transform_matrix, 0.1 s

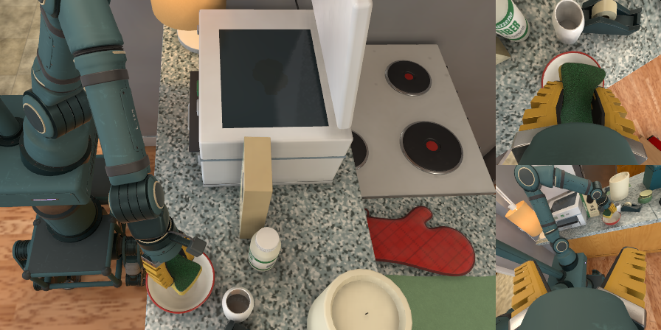R 359 -87 436, -28 86 -43, 95 18 -27, 87. L 415 441 119, 30 22 -93, 77 -62 10, 38. Camera 636 525 893, -49 8 -87, 6 100 5
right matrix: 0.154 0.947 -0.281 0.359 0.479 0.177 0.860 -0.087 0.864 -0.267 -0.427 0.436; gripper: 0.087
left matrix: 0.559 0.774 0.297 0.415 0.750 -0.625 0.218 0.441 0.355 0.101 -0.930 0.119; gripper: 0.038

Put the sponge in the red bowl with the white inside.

left matrix: 0.558 0.775 0.296 0.419 0.750 -0.624 0.218 0.444 0.354 0.100 -0.930 0.103; gripper: 0.033
